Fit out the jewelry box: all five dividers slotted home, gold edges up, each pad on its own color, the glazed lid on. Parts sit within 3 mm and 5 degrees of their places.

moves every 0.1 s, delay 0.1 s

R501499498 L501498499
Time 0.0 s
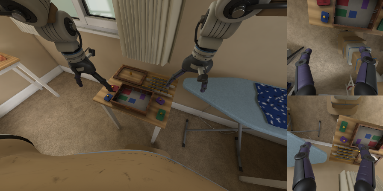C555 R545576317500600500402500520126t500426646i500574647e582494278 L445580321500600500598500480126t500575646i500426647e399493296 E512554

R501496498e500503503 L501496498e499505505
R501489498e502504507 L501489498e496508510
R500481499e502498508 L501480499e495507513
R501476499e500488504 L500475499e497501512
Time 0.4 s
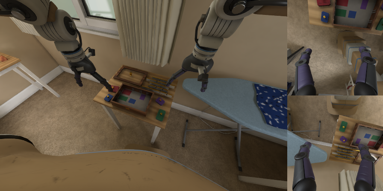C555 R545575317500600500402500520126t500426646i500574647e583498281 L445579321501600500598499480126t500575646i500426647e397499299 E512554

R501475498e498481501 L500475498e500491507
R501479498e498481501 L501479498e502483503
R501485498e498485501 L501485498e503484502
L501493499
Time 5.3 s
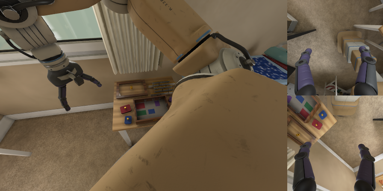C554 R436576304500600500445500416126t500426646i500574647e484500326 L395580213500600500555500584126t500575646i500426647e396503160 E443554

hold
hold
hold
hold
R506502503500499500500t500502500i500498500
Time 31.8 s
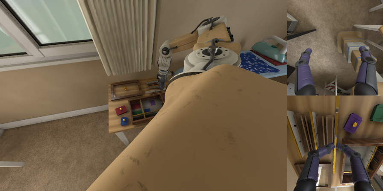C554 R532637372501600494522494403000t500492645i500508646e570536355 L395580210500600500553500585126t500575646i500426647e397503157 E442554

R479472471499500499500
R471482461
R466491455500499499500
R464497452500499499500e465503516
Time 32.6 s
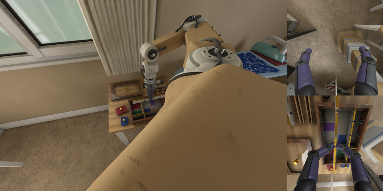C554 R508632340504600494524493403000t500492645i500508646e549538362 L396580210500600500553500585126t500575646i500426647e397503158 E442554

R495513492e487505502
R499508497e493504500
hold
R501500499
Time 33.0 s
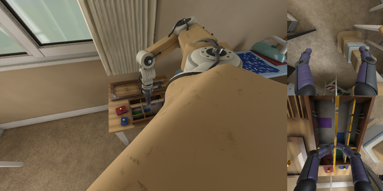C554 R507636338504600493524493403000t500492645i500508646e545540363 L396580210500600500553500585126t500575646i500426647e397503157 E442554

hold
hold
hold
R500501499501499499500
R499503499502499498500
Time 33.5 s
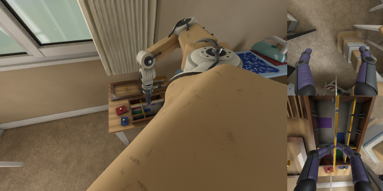C554 R507636338504600493524493403000t500492645i500508646e545540363 L396580210500600500553500585126t500575646i500426647e397503157 E442554

R499504499503500498500
R499504499502500498500
R499504498501500498500
R500503498
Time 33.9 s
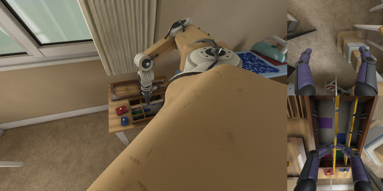C554 R506639338507600496524495403000t500492645i500508646e540541363 L396580210500600500553500585126t500575646i500426647e397503157 E442554

R499501499
R500501499500500502500
R501503499499500504500
R501504500499500505500
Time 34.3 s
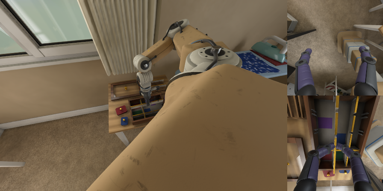C554 R506640338506600496524495403000t500492645i500508646e542542363 L396580210500600500553500585126t500575646i500426647e397503157 E442554

R501503500499500505500
R501502499
R501501499
R501502499
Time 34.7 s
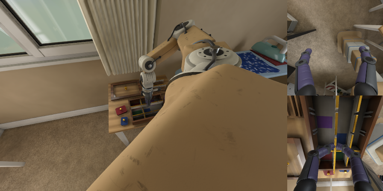C554 R506642338501600495525495403000t500492645i500508646e545542362 L395580210500600500553500585126t500575646i500426647e397503157 E442554

R500503499
R500504499
R500505499
R500505499
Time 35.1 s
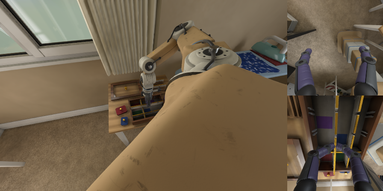C554 R507644339501600495525495403000t500492645i500508646e545543362 L396580210500600500553500585126t500575646i500426647e397503157 E442554

R500504499
R501504498
R500504498
R500505499
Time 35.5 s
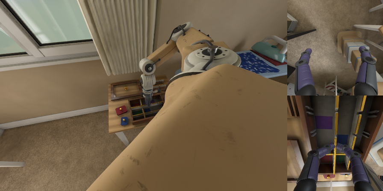C554 R507647338501600495525495403000t500492645i500508646e544545362 L396580210500600500553500585126t500575646i500426647e397503157 E442554

R501505499
R500504499
R500503499
R500501499
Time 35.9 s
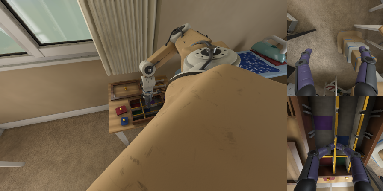C554 R507649338501600495525495403000t500493645i500508646e544546362 L396580210500600500553500585126t500575646i500426647e397503157 E442554

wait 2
R500499499t500514492i500478488
R500497499t500504498i500493497
R500496499t500499500i500501500
R500493499t500497500i500503500
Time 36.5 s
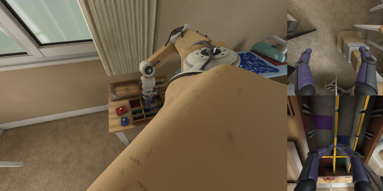C554 R506649338501600495525495403001t500491645i500509646e544546362 L396580210500600500553500585126t500575646i500426647e397503157 E442554

R500484499t500495500i500505500
R501475500t500491500i500508500
R505473506t500493500
R509477516
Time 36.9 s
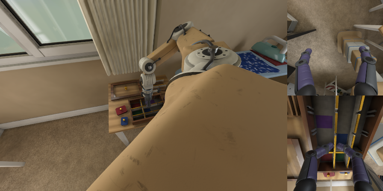C554 R507642339501600495525495403014t500484646i500515646e548542362 L396580210500600500553500585126t500575646i500426647e397503157 E442554

R516486531
R521494543500501499500
R525498551499502499500
R526499555
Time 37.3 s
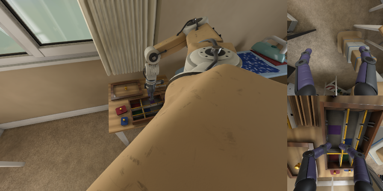C554 R514637354501600494524494403019t500482645i500518646e559538360 L396580210500600500553500585126t500575646i500426647e397503157 E442554

R527502556500501500500
R527507555
R525513550501501500500
R521517542e482506507
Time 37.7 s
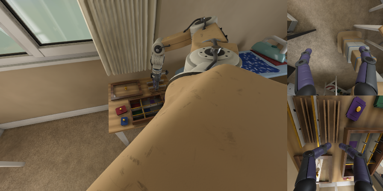C554 R525639378501600493522493403019t500482645i500518646e560538359 L395580210500600500553500585126t500575646i500426647e397503157 E442554

R514514528
R507508515
R503504504
hold
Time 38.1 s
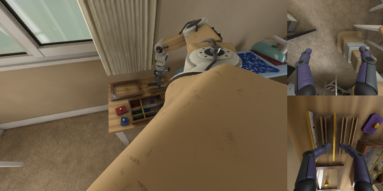C554 R530645389501600493522493403019t500482645i500518646e556540360 L395580210500600500553500585126t500575646i500426647e397503157 E442554

hold
hold
hold
hold
R500502499t500504500i500495500
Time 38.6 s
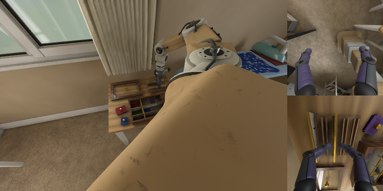C554 R530645389501600493522493403019t500482645i500518646e556540360 L395580210500600500553500585126t500575646i500426647e397503157 E442554

R499505498
R499506498t500504501
R500505499t500504501i500495500
R500504499t500504500i500495500
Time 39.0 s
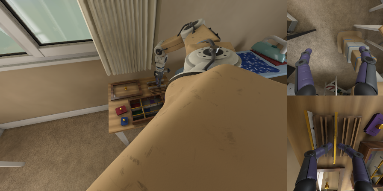C554 R530648389501600493521493403011t500486646i500513646e554542361 L396580210500600500553500585126t500575646i500426647e397503157 E442554

R500502498t500505500i500495500
R500501498t500505500i500495500
R500499499t500505500i500495500
R500493499t500507496i500488494
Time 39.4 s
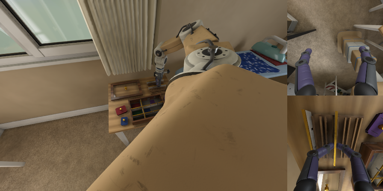C554 R530650389501600494521493403002t500491647i500509647e553542361 L396580210500600500553500585126t500575646i500426647e397503157 E442554

R500486499t500514492i500476487
R501474498t500521487i500468479
R500464496500499500500i500470481
R497461487500497499500i500469481
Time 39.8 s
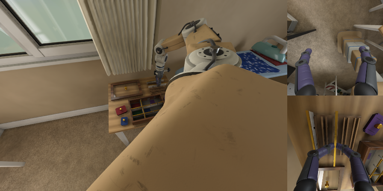C554 R529640388501600494522494403000t500492645i500507646e559538359 L396580210500600500553500585126t500575646i500426647e397503157 E442554

R494464476499493499500
R489474461499484499500
R485485449500474499500
R483492442500466499500
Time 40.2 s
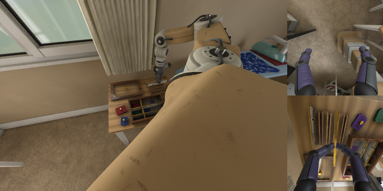C554 R525629374504600495544494410000t500492645i500507646e565535357 L395580210500600500553500585126t500575646i500426647e397503157 E442554

R482497437500460499500
R482499438499458499500
R482499439499456499500e469501512
R485499448499457500500e464500511
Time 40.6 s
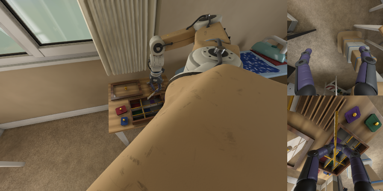C554 R518628351507600499584493445000t500492645i500507646e558536360 L395580210500600500553500585126t500575646i500426647e397503158 E442554

R489499460500459500500
R494502474500461500500
R498506488500464500500
R500512495500473500500
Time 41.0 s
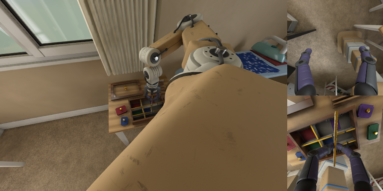C554 R514629337507600504600493503000t500492645i500507646e547538363 L396580210500600500553500585126t500575646i500426647e397503158 E442554

R501516498500484500500
R501514499500493500500
R500509500
hold
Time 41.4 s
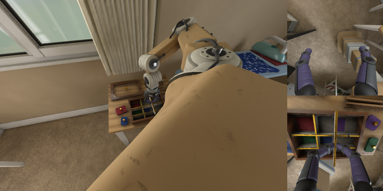C554 R514636336506600505597493524000t500492645i500507646e545541363 L396580210500600500553500585126t500575646i500426647e397503157 E442554

R501500499
hold
hold
hold
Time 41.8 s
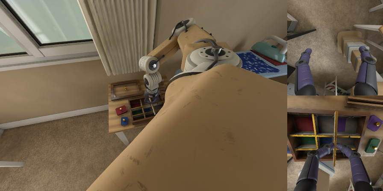C554 R514636336506600505597493524000t500492645i500507646e545541363 L396580210500600500553500585126t500575646i500426647e397503157 E442554

R501501498501500501500
R501503497502500501500
R502504497503500501500
R502504497503500502500
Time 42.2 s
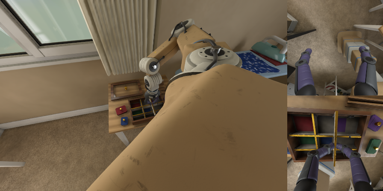C554 R515638336505600508597494524000t500492645i500507646e544542363 L396580210500600500553500585126t500575646i500426647e397503157 E442554

R501504497503500502500
R501504498503500501500
R501502498
R501501498500500500500
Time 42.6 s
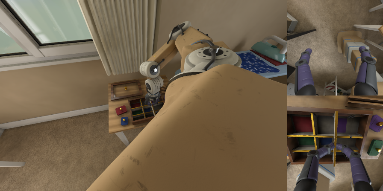C554 R515640335503599511597494524000t500492645i500507646e543544362 L396580210500600500553500585126t500575646i500426647e397503157 E442554

R501502499497500499500
R501503500494500498500
R500504500492500498500
R500503500493500499500
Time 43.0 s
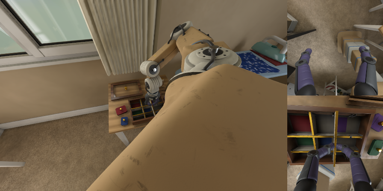C554 R515642336506600504597494524000t500492645i500507646e545543362 L396580210500600500553500585126t500575646i500426647e397503157 E442554

R500502500
R500501500
R500502499
R500504499501500500500
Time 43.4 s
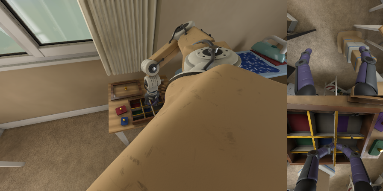C554 R515643336506600501597494524000t500492645i500507646e546543362 L396580210500600500553500585126t500575646i500426647e397503157 E442554

R501505499
R501504499
R501504499t500520489i500469480
R501504499
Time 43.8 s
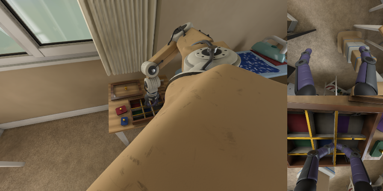C554 R515646336506600501597494524000t500492645i500507646e546545362 L396580210500600500553500585126t500575646i500426647e397503157 E442554

R501505500
R500504500
R500504499
R501504499
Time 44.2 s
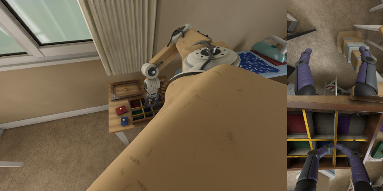C554 R515648336506600501597494524000t500492645i500507646e545546362 L396580210500600500553500585126t500575646i500426647e397503157 E442554

R501505499
R500504499
hold
R501501499
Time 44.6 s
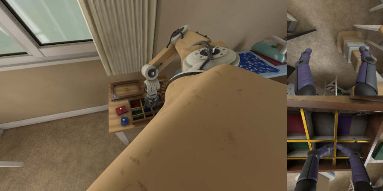C554 R515650336506600501597494524000t500492645i500507646e545547362 L396580210500600500553500585126t500575646i500426647e397503158 E442554

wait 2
R501499499t500512494i500480489
R500497499t500502499i500496499
R500497499t500498500i500502500
R500495499t500497500i500503500
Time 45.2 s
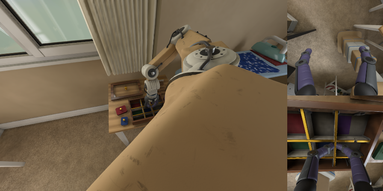C554 R515649336506600501597494524001t500491645i500508646e545547362 L396580210500600500553500585126t500575646i500426647e397503157 E442554

R501487499t500493500i500508500
R501478499t500491500i500509500
R501474501500504500500t500494500i500507500
R501475504500509500500i500503500
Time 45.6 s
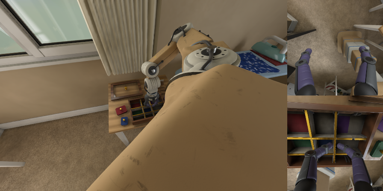C554 R515643336506600501597494524016t500483646i500516646e547543362 L396580210500600500553500585126t500575646i500426647e397503157 E442554

R503482514500518500500
R505490526500527499500
R508496540500533499500
R510499551500537500500
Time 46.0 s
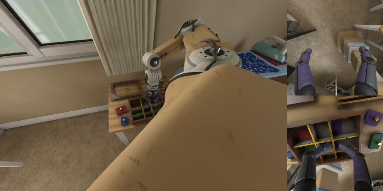C554 R516637347506600499599494485019t500482645i500518646e556539361 L396580210500600500553500585126t500575646i500426647e397503157 E442554

R511499558500540500500
R511498559501541500500
R511498557501539499500
R511499559501540499500e488498504
